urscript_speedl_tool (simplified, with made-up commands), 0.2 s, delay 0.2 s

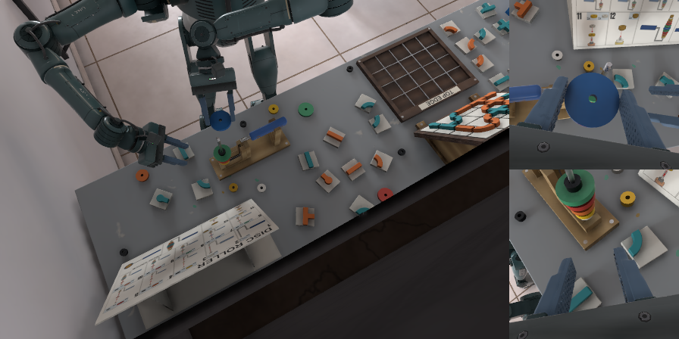R -229 871 361, 70 71 0, -1 1 -100, 42. L -110 763 418, 10 71 -70, -99 0 -15, 56. Base. Camera 981, -2 94 34, 100 2 0

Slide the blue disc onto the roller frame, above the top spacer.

right: speedl(in_tool([0.000, 0.000, 0.000, 0.00, 0.00, 0.00]), a=5)
right: rq_move(157)
left: speedl(in_tool([0.002, 0.003, 0.001, 0.00, 0.00, 0.00]), a=5)
left: rq_move(149)
set_base([0.000, 0.000, 0.00])
